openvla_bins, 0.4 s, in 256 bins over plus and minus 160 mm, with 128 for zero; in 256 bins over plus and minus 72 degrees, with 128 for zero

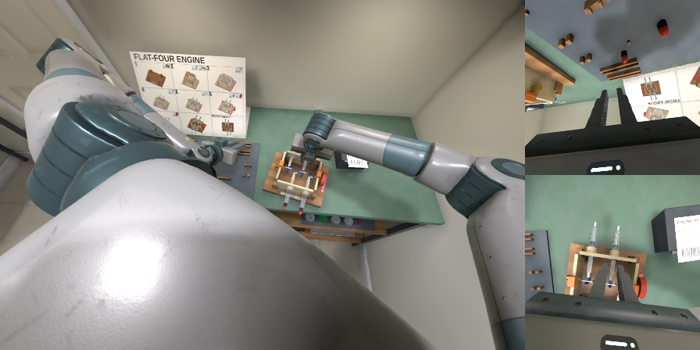R 171 -59 766, 8 22 97, 95 28 -14, 21. L -95 -124 816, 38 -30 87, -90 -34 28, 21. Base. Head 42 63. Camera 762, 0 -45 -89

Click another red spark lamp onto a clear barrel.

128 128 128 128 128 128 42 105 147 139 135 128 133 42 128 128 128 128 128
